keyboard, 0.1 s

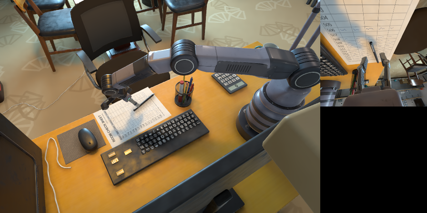R -129 717 556, 28 90 32, -74 0 67, 34. Camera 781, -1 80 59, 100 1 0

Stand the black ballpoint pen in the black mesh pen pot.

> f4
